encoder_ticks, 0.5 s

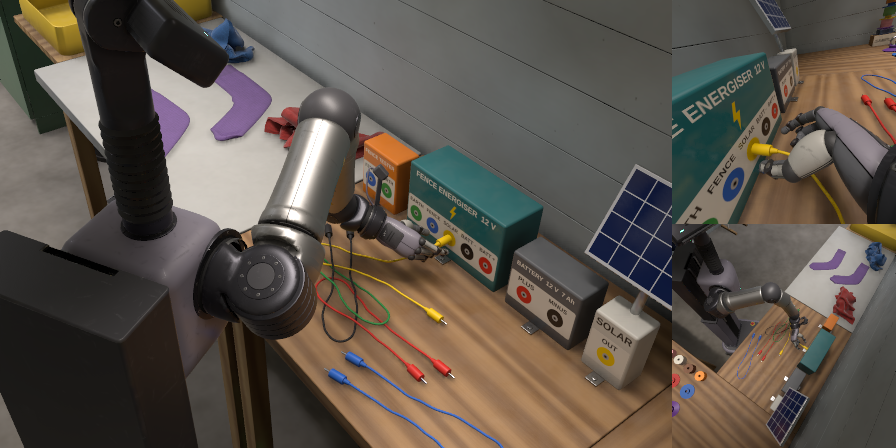R joints 116 -8 9 94 95 68 48, 538 -237 63, 71 -46 -53, -57 -82 -5, 31, tips 13 10 104, 13 71 105, 5 37 61, -9 33 56. Torso joints 761. Base. Camera -513 -517 974, 71 32 -63, 42 -91 0
3372,1961,2149,3118,3132,2821,2592,31,13,10,104,13,71,105,5,37,61,-9,33,56,761,0,0,2048

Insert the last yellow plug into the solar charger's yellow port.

3381,2002,2221,3020,3385,3005,2548,31,13,10,104,13,69,106,5,37,62,-9,34,56,760,0,0,2048
